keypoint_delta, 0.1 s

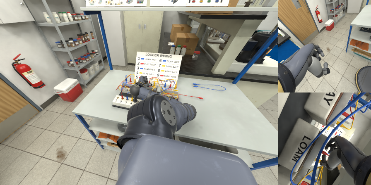R 87 447 618, 85 25 47, -50 7 86, 11, tips 16 29 106, 17 65 108, 7 44 69, -10 40 59, -22 40 53. L -507 328 -266, 24 94 25, 72 1 -70, 14, tips 17 -27 107, 17 -68 108, 6 -43 74, -10 -41 66, -21 -39 60. Base. Head -76 42. Camera 573, 0 67 74, 100 0 0

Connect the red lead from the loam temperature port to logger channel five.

R483488490498500504502500496t500500500i500499500m499500505r499500503l501500506 L500501500t500500500m500500500l501500500 B500500500 E501500
